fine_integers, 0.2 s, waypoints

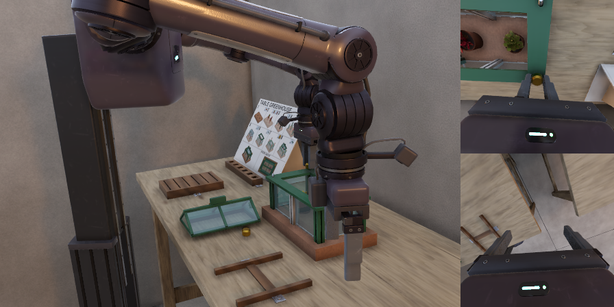R 427 -440 1072, 0 0 -100, 4 -100 0, 110. L 469 249 996, 0 0 -100, -36 93 0, 24. Base. Camera 308 -1023 1391, -6 96 -27, 100 4 -7
42702,-43990,107240,-31374,-675,-70,11000,46940,24912,99555,5743,-30880,-22,2446,0,0,0

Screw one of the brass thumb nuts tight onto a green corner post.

42691,-43963,107263,-31383,-676,-78,11000,46971,24905,99556,5736,-30899,-4,2016,7,-9,-2
